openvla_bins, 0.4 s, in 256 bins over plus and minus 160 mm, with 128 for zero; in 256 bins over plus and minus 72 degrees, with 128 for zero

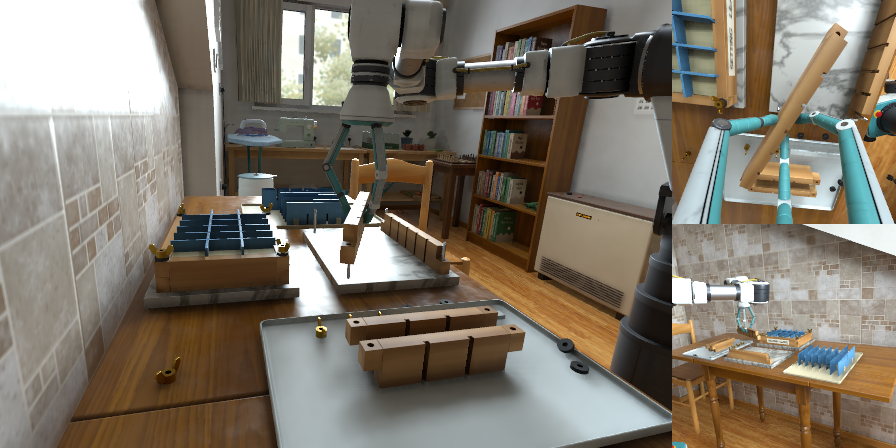R 41 -18 650, -5 97 25, 99 9 -12, 25, tips 0 -16 200, 17 11 199, -18 11 199. Base. Camera 288, 5 -96 -26

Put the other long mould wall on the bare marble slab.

103 111 202 130 101 120 16 128 128 128 128 128 128 128 128 128 128 128 128
